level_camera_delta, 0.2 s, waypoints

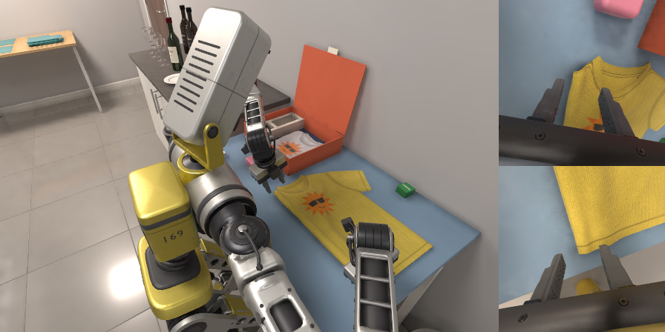R 259 627 332, 25 96 15, 82 -29 49, 46. L 60 626 669, 25 96 15, 82 -29 49, 46. Base. Camera 687, -3 63 78, 100 4 0

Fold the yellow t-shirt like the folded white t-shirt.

R499483500497500505503 L499484500497500505500 B500500500
